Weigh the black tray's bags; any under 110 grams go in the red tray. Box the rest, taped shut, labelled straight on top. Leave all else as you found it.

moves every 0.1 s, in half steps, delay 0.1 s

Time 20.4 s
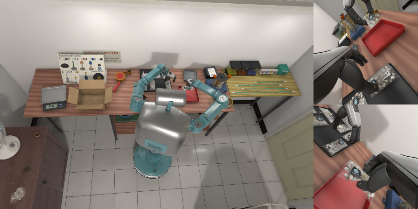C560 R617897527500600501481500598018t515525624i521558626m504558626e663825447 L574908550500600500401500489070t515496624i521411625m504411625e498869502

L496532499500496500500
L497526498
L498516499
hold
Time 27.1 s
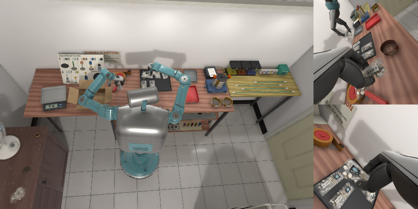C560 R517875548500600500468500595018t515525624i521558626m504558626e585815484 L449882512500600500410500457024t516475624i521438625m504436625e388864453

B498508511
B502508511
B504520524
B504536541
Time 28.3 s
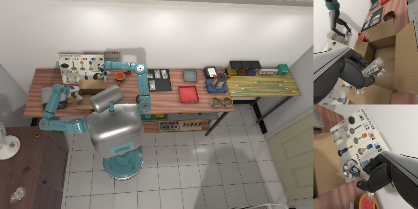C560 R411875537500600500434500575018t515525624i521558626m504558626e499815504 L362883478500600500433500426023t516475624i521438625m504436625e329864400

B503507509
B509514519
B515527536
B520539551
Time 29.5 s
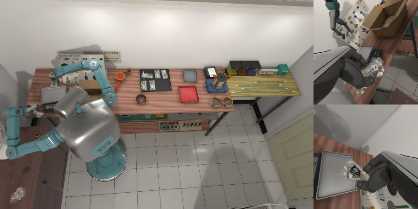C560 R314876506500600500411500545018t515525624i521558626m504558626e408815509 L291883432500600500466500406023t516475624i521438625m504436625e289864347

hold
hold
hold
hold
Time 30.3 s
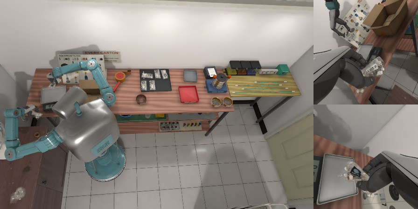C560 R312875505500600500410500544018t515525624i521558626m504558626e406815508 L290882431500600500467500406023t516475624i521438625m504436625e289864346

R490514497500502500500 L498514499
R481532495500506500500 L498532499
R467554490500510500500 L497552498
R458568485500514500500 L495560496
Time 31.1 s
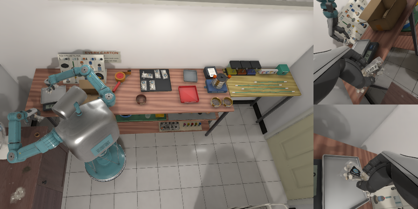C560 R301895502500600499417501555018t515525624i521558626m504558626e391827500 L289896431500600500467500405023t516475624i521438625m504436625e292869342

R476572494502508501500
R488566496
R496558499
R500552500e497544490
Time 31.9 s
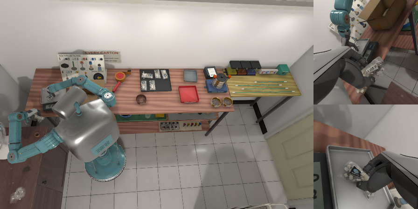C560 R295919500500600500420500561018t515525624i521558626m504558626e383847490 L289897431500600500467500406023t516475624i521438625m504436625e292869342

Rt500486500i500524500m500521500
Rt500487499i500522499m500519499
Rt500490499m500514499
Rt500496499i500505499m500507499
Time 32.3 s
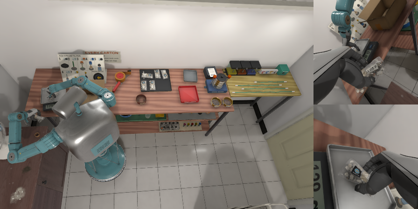C560 R295920500500600500420500561051t515513625i521579626m504578626e384848490 L289897431500600500467500406023t516475624i521438625m504436625e292869342

Rt500499500m500502500
hold
hold
hold
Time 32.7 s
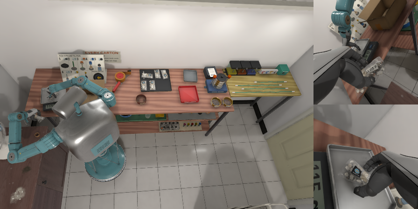C560 R295920500500600500420500561060t515509624i521584625m504584625e384848490 L289897430500600500467500406023t516475624i521438625m504436625e292869342

hold
R500502500t500507500i500494500m500494500
R500506500t500512500i500488500m500489500
Rt500513500i500487500m500488500
R501500498t500511500i500488500m500488500 L500496500
R503480500t500510500i500489500m500488500e505500509 L499482492
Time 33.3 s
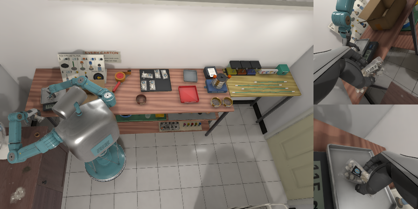C560 R295920500500600500420500561042t515518624i521574625m504575625e384848490 L289897430500600500467500406023t516475624i521438625m504436625e292869342

R502458501t500510500i500489500m500488500 L499464482
R506440495t500511500i500492500m500494500 L501438470500502500500
R514430485500502500500t500503500i500494500m500493499 L501418463500504500500
R529428466500504500500t501504499i500497499m501496499 L499408459500504500500
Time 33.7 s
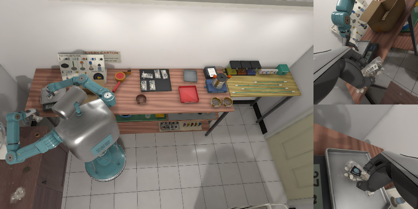C560 R295913499500600500420500561024t515525625i521564626m504564626e386845493 L289890427500600500467500406023t516475624i521438625m504436625e291865339

R544432450500508500500t501510497i500493498m501493498 L498406458500504500500
R554432441500510500500t501512497i500493498e522450527 L492402461
R558432436498510499500e521448522 L486400466498504499500
R559434437500508497500e515454514 L477400477498504499500
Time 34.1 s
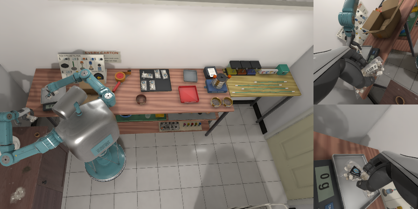C560 R304898490499600500424499564020t515526625i521562626m504561626e391836500 L289870418500600500464500407023t516475624i521438625m504436625e288856336

R558434439500508497500e515454509 L470402487500504500500
R555436439498508499500 L461404495500504500500
R551438441498508499500 L455406503500504500500e478440548
R540454455500506497500 L449410511500504500500e480426545
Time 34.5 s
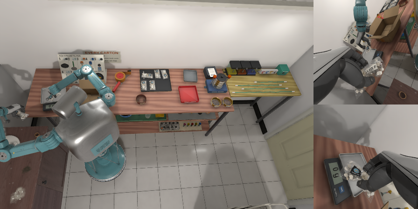C560 R316884477499600500427499569019t516527625i522561626m504561626e394826502 L282849415500600500462500408023t516475624i521438625m504436625e284848343

R528468471500504497500 L445410515e487416540
R515482484 L447412517499502502500e494412541
R505494494498502499500 L452420513499504502500e499416540
L461436511e504434531
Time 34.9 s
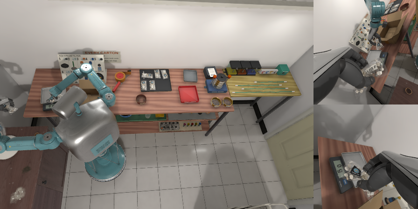C560 R322877470500600500430500571019t516527625i522561626m504561626e394822502 L271830417501600500459500409023t516475624i521438625m504436625e281831352

Re497500498 L473456509e505450519
L486476505
hold
hold
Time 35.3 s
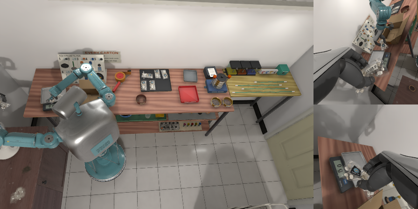C560 R322877470500600500430500572019t516527625i522561626m504561626e394822502 L265820419501600500458500409023t516475624i521438625m504436625e282820358

hold
B500500497
B500500487
B500500473
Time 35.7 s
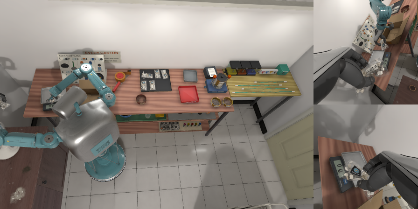C560 R322877470500600500430500572019t516527625i522561626m504561626e394822502 L265820420500600500458500409023t516475624i521438625m504436625e282820358

B500500459
B500501448
B500501440
B500501433
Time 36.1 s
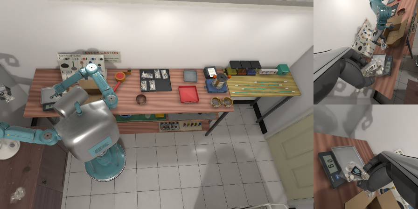C560 R332877480500600500439500580019t516527625i522561626m504561626e407822503 L269820436500600500447500415023t516475624i521438625m504436625e278820373

B500501429
B500501429
B500501431
B500501436
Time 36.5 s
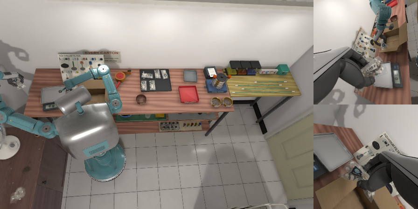C560 R349877492500600500455500589019t516527625i522561626m504561626e430822500 L279820462500600499432500426023t516475624i521438625m504436625e277820401

B500501444
B500500454
L498500499 B500500466
B500500479
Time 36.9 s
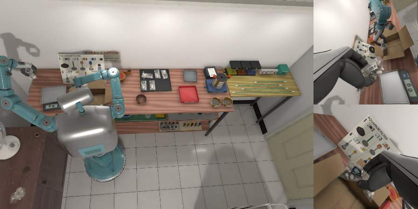C560 R371877502500600500475500597019t516527625i522561626m504561626e449822494 L296820486500600499419500442023t516475624i521438625m504436625e280820424

hold
hold
hold
hold
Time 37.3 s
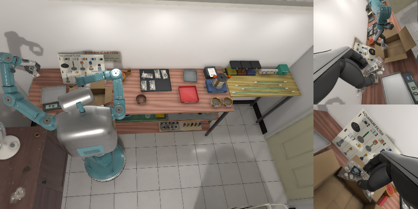C560 R375877503500600500478500598019t516527625i522561626m504561626e453822493 L299820490500600500417500445023t516475624i521438625m504436625e281820429

hold
R500514490500504500500 L499516502
R500534477500508500500 L495538504
R499558466500514500500 L491562508
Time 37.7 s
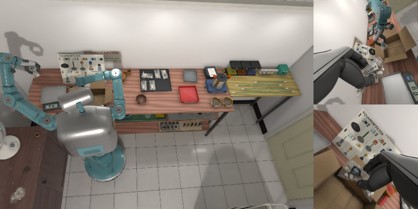C560 R375878503500600500479500598019t516527624i522561626m504561626e452822493 L299821490500600500417500445023t516475624i521438625m504436625e281821429

R499574459500516500500 L489580511
R498582460500516500500 L487592513
R499586469500512500500e469546494 L487596513
R500588480500508500500e475544493 L487596513
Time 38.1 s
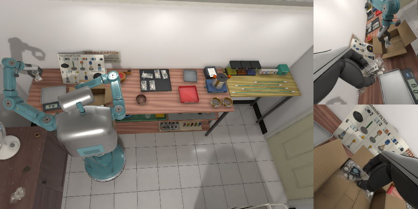C560 R375892495500600500490500599019t516527624i522561626m504561626e446831492 L297837493500600499417500445023t516475624i521438625m504436625e278829425

R502586491 L486596512
R500584497500500500500 L487598513
R500582500 L487598513e495530484
R500572500 L487598513
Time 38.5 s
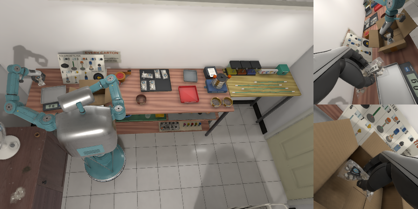C560 R375911492500600500493500600019t516527624i522561626m504561626e442841491 L294858495500600500417500445023t516475624i521438625m504436625e276838421

R500558500 L487596513
R500544500 L487598513
R500534500e494514495 L487596513
R501518498 L489592511
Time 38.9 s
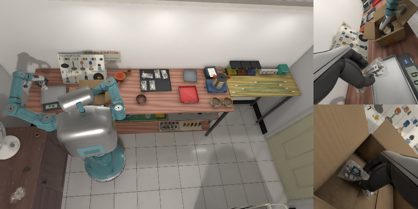C560 R375924492500600500493500600019t516527624i522561626m504561626e441850489 L291879498500600499417500445023t516475624i521438625m504436625e276845419

L490584510
L491566508502500501500
R500500500 L494544505
Rt500503499i499501499m500502499 L496522502
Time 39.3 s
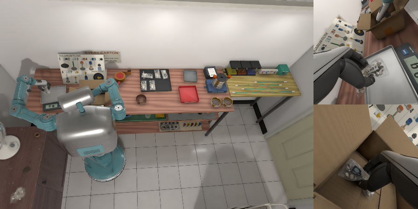C560 R375926492500600500493500600019t516527624i522561626m504561626e441850489 L289897500500600500416500445023t516475624i521438625m504436625e278852421

Rt500493500i500512500m500513500 L499506502
Rt500486500i500519500m500520500
Rt500486500i500518500m500518499
Rt500489500i500511500
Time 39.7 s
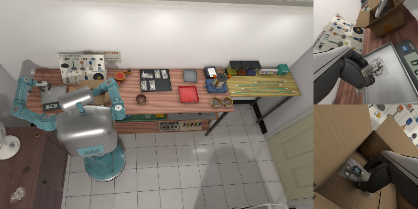C560 R375927492500600500493500600037t515520625i521572626m504572626e441850489 L289900501500600500417500445023t516475624i521438625m504436625e279853421

Rt500496500i500504500m500504500
Rm499500500
Rt500501500i500499500m500499500
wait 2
R500480500 L500516500
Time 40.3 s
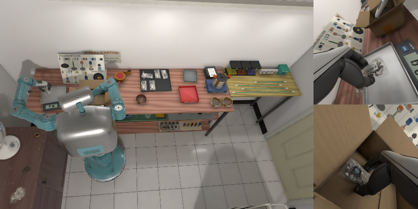C560 R375926492500600500493500600056t515511625i521582626m504582625e441850489 L289900501500600500417500445023t516475624i521438625m504436625e279853421

R500458500 L500536500
R500432500 L500554500
R500410500e511446511 L500560500
R502398501e510436510 L500558500
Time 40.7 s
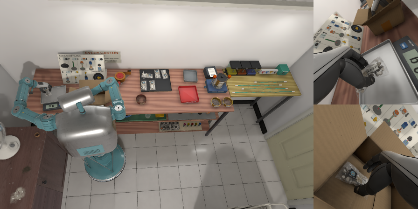C560 R375918492500600500493500600056t515511625i521582626m504582625e442846490 L289907501500600500417500445023t516475624i521438625m504436625e280856421

R508398503500502500500t500497500i500503500m500503500e514438508 L501550498
R531414512500510500500t500493500i500507500m500507500 L500542500
R558436523500520500500 L500532500
R581462533500526500500 L502516501
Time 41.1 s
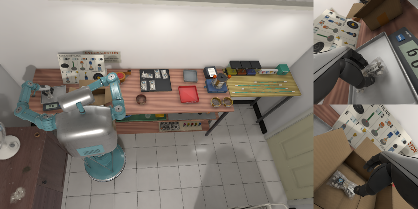C560 R376900493500600500494500600058t515510625i521583626m504583625e446834492 L289917501500600500417500445023t516475624i521438625m504436625e282860422

R592478538500530500500e572484508
R598486540498534499500e573486504
R599486539500534497500e580488501
R599486539501532498500e576492496
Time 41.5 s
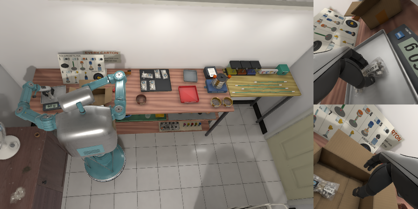C560 R393892500499600500514500599069t515505625i521589626m504589625e461830494 L289920501500600500416500445023t516475624i521438625m504436625e283861423

R599486539500532500500e576488491
R599486542498534499500e577472486
R599486542498534499500e572470482 Le499494502
R598490540501532498500e570484478
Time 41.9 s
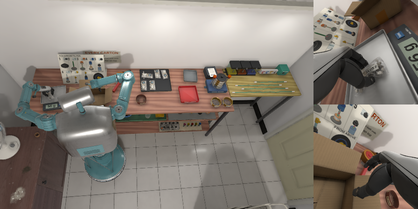C560 R417888510500600500541500591069t515505625i521589626m504589625e478826492 L289920501500600500417500445023t516475624i521438625m504436625e282861422

R599494539501532498500e568498477
R599500539500534500500e565502475
R598506540500534500500e561508474
R598510540501534498500e554504473
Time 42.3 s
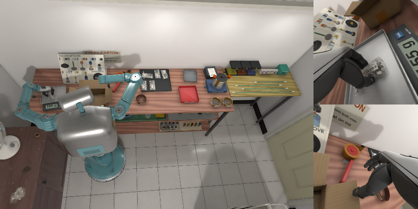C560 R438887518500600500562500579069t515505625i521589626m504589625e494825488 L289920501500600500417500445023t516475624i521438625m504436625e282860422

R599520539500534497500
R596524539500532500500
R596528539500532500500
R597530538501532498500
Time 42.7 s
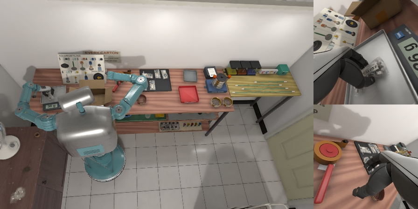C560 R459891527500600500579501561069t515505625i521589626m504589625e504827482 L289920501500600500417500445023t516475624i521438625m504436625e282860423

R595532538501532498500
R595532538501534498500e517510488
R595532538500534500500e512510491
R595530538500532500500
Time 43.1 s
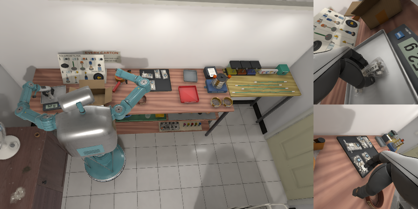C560 R479898535500600499591500540069t515505625i521589626m504589625e509831479 L289920501500600500417500445023t516475624i521438625m504436625e282860423

R593532537501532498500
R590530537501530498500
R584528535503528500500
R566522526503522500500
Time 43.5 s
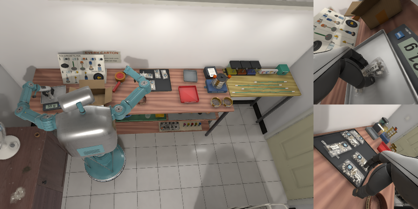C560 R499904543500600499598500518069t515505625i521589626m504589625e510835478 L289920501500600500417500445023t516475624i521438625m504436625e282860422

R545516517501516498500
R523508510 Lt499500500i500497501m500497500
R505502504500502500500 Lt500509501i500486501m500487500
Lt500514501i500480501m500482500
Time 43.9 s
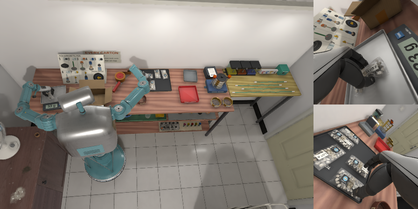C560 R510908547500600500600500505069t515505625i521589626m504589625e507837480 L289920501500600500417500445024t516476624i521437625m504435625e282860422

Lt500513500i500482499m500484499
Li500490500m500491500
hold
Lt500501500
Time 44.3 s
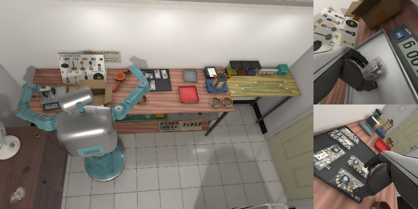C560 R510908547500600500600500505069t515505625i521589626m504589625e507837480 L289920501500600500417500445058t515490624i521416625m504416625e282860423

Li500501500
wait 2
L500502500t500494500i500504500m500506500
L500504500t500488500i500510500m500511500
L500504500t500488500i500512500m500512500
R500502500 L498500499t500489500i500512500m500512500
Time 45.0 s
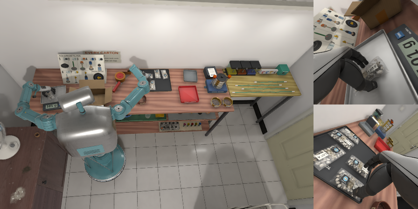C560 R510908547500600500600500505069t515505625i521589626m504589625e507837480 L289920501500600500417500445050t515486624i521420626m504421626e282860423

R500514500 L498482499t500490500i500513500m500512500
R500524500 L500458500t500490500i500514500m500513500
R500528500 L508438503500498500500t500489499i500508499m500506499
R500526500 L516430505500494500500t500497500i500508499m500507499
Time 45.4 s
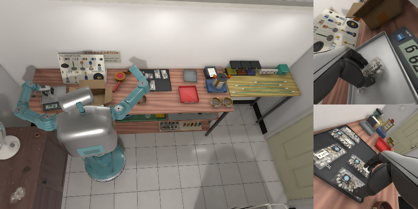C560 R510910547500600500600500505069t515505625i521589626m504589625e507839480 L289916501500600500417500445027t515476625i522434626m504434626e281859422

R500518500 L534424511500484500500t500494498i499506498m500504498
L555422517500474500500t501491498i499508498m500505498
L567418522500468500500i499507498m500504498e488468493
L570418521501466498500m500504499
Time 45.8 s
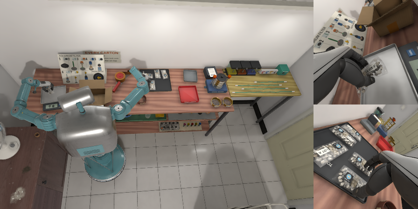C560 R510914547500600500600500505069t515505625i521589626m504589625e506841481 L296901503499600500423499436021t515475625i521439626m504438626e278854419

L574424522500466497500
L579432526500466497500
L589446529500464500500
L595464531500464500500
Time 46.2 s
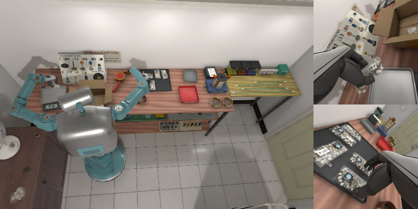C560 R510914547500600500600500505069t515505625i521589626m504589625e506841481 L311885508500600500441500419020t515474625i521440625m504438626e278848422

L598482530501466498500
L592494528500468497500
L574498522500476497500
L551498516500484500500
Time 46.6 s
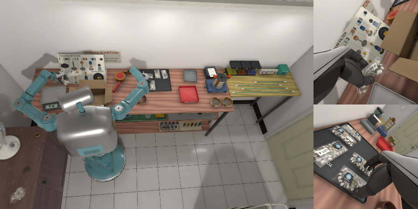C560 R510914547500600500600500505069t515505625i521589626m504589625e506841481 L331880515500600500463500407020t515474625i521440625m504439626e284848433

L527500508500492500500t500491498
hold
L500500500
hold
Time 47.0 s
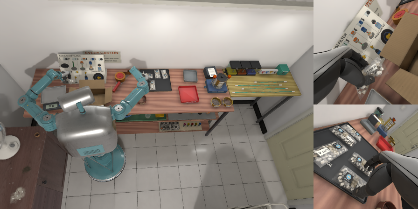C560 R510914547500600500600500505069t515505625i521589626m504589625e506841481 L338880517500600500470500405019t515474625i521440625m504439626e288849438

Lt501491498
R498510499
R494528498
R491540498500498500500
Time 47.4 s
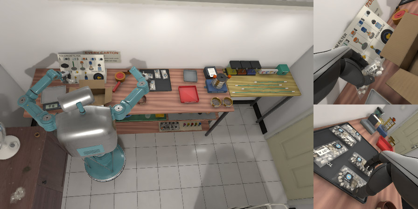C560 R510915547500600500600500505069t515505625i521589626m504589625e506841481 L338880517500600500470500405019t515473625i521440625m504438626e288849438

R494544498
R498538499i500501500
R503532500t500504500i500498500m500498500e489510504
R510522500t500501500i500499500
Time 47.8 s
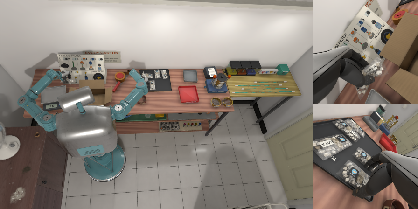C560 R509923547500600500600500506070t515505625i521589626m504589625e504845482 L338880517500600500470500405019t515473625i521440625m504438626e288849438

R519508502t500501500m500499500
R523502500t500505500i500497500m500498500
R524500501t500499500i500501500m500499500
R518504499t500504500i500498500m500498500
